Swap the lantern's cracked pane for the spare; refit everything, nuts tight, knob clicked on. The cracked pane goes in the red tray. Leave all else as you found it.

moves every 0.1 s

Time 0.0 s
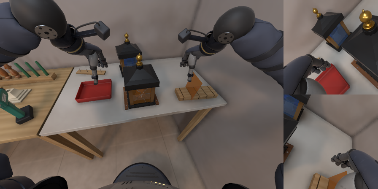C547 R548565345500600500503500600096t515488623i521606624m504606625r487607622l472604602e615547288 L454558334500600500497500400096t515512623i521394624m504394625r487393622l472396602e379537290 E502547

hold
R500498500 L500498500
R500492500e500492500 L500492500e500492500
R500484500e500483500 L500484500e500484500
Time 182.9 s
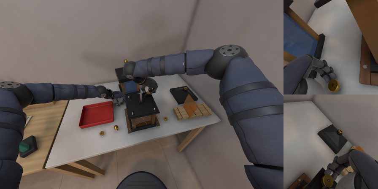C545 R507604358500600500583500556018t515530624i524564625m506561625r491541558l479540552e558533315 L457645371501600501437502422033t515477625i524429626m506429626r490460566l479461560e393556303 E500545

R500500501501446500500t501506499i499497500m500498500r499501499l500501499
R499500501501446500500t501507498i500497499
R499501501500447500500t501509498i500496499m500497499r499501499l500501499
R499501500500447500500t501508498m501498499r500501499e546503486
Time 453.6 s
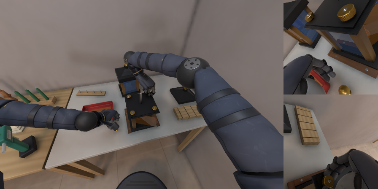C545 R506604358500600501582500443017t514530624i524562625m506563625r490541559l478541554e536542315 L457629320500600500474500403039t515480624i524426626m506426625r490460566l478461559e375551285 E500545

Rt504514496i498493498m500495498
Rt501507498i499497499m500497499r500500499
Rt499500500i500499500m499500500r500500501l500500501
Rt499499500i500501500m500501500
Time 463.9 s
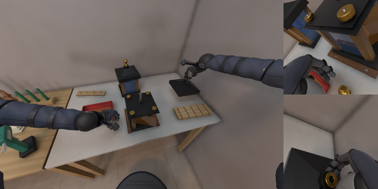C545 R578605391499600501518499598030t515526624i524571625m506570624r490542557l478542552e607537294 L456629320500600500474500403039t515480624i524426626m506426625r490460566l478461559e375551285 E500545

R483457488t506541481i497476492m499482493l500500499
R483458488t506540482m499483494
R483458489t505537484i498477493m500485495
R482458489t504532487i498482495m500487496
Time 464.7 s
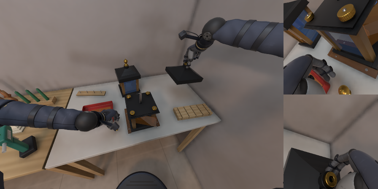C545 R562568381499600501518499598030t515526624i524571625m506570625r490543556l478542551e605521290 L457629320500600500474500403039t515480624i524426626m506426625r490460566l478461559e375551285 E500545

R477471485t502511497m500497499
R473477483t502518495i498487497m500494498
R469482481t503526491i498483495m499490496l501500500e490484498
R466488478t504533487i497479494m499486495e488484499
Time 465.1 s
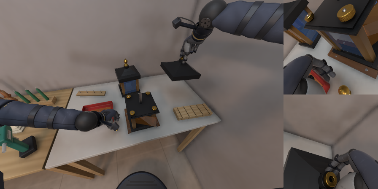C545 R551558374499600501518500598030t515526624i524571625m506570625r490543556l478542551e601515289 L456629320500600500474500403039t515480624i524426626m506426625r490460566l478461559e375551285 E500545

R463493477t504535486m499486495e487486500
R462497476500499500500t505537485i497477493m500484495e486489502
R461499476t504536485m500485495e485489503
R461499475t504534486i498478493m500486495e483488504
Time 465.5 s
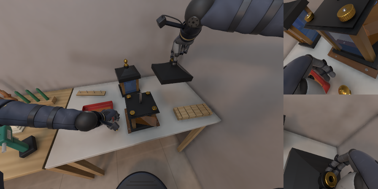C545 R535556364500600501517499599029t515526624i524570625m506569625r490543556l478542551e595509289 L457629320500600500474500403039t515480624i524426626m506426625r490460566l478461559e375551285 E500545

R461499475t503529490i498484496m500489497e480487504
R461499475t503522493i498487497m500492498
R461499475t502518495i498489497m500495498
R461499476t502513497i499491498m500496499
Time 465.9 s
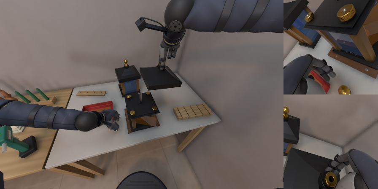C545 R518556354500600501517499599030t515526624i524571626m506570626r490543556l478542551e587504291 L457629320500600500474500403039t515480624i524426626m506426625r490460566l478461559e375551285 E500545

R462500476t502510498i499492498m500497499e473488504
R463502476t502513497i498489498m500496499e472488503
R463504476t502520495i498487497m500493498e471491503
R468512480499499500500t503524493i498484496m500491497e474496505
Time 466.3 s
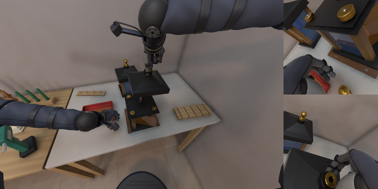C545 R504557345499600501517499599030t515525624i524571626m506570625r490543556l478542551e575500292 L457629320500600500474500403039t515480624i524426626m506426625r490460566l478461559e375551285 E500545

R477522486t503525492e479501507
R487528492t503523493
R495529497i498485496m500493498
R500529499t503521494i498486496
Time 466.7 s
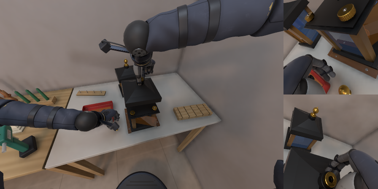C545 R495568339500600500516500599030t515525624i524570626m506569625r490543556l478542551e569501296 L457629320500600500474500403039t515480624i524426626m506426625r490460566l478461559e375551285 E500545

R501529499
R500521499t502520494m500494498
R499509500
R500501500
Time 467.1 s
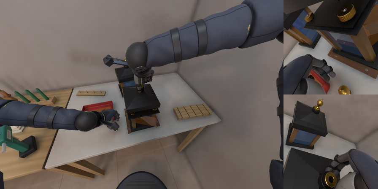C545 R495577339500600500516500599030t515525624i524570626m506569625r490543556l478542551e568505299 L457629320500600500474500403039t515480624i524426626m506426625r490460566l478461559e375551285 E500545

hold
hold
hold
hold
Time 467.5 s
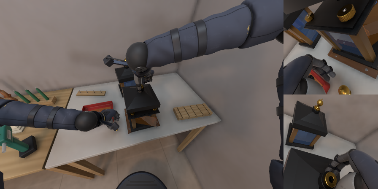C545 R495577339499600500516500599030t515525624i524570626m506569625r490543556l478542551e568505299 L457629320500600500474500403039t515480624i524426626m506426625r490460566l478461559e375551285 E500545

R500498500
hold
R500498500
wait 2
R500502499502501497500t503521494m500493498
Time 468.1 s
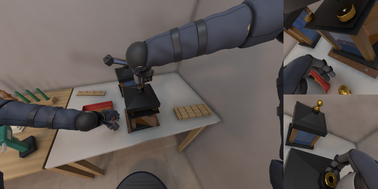C545 R495577340499600500516500599030t515525624i524570626m506569625r490543556l478542551e568505299 L457629320500600500474500403039t515480624i524426626m506426625r490460566l478461559e375551285 E500545

R500506498503501495500
R500510498502501496500e488497501
R500512498
R500512499500500499500
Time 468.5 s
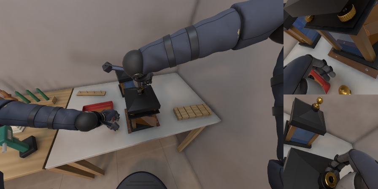C545 R496581339505600503517496598030t515525624i524570626m506569625r490543556l478542551e564504300 L457629320500600500474500403039t515480624i524426626m506426625r490460566l478461559e375551285 E500545

R501512499
R500512500
R500511500
R500506500
